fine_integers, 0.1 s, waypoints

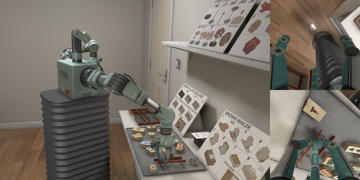R 179 -693 856, 0 0 -100, 41 91 0, 2, tips 0 -11 147, 6 5 146, -7 5 147. L 303 329 1114, 0 0 -100, 76 -65 0, 142, tips 0 82 147, 71 -41 147, -71 -41 147. Base. Camera -599 -1502 1507, 57 78 -25, 81 -58 2
17856,-69338,85587,6597,30708,-19,210,0,-1089,14702,569,511,14633,-693,512,14652,30312,32891,111438,28479,13183,-9,14210,0,8201,14657,7110,-4105,14652,-7109,-4104,14653,0,0,0

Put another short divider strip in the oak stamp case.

21307,-63902,89887,4983,31019,-13,0,0,-441,14401,106,79,14325,2,2,14250,30305,32925,111431,28598,13057,-47,14210,0,8202,14656,7110,-4105,14652,-7110,-4105,14652,9,5,8
